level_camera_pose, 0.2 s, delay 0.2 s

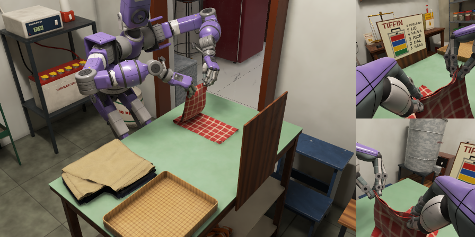R 43 770 1433, 31 88 35, 92 -19 -35, 0, tips 17 40 125, 21 53 126, 5 53 126, -13 47 122. L 120 771 1521, -30 88 -36, -48 18 85, 0, tips 15 -38 125, 21 -53 126, 2 -51 126, -12 -47 122. Base. Camera 1766, -1 54 84, 100 2 0
R511693608531588535592481465000t500500500i500500500m500500500r500500500 L530693630470588464452518585000t500500500i500500500m500500500r500500500 B500500500

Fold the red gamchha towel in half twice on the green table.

R517701602530588536592484464000t504537480i498475488m500488494 L537701624469588465452516586000t505462480i497523489m502511494
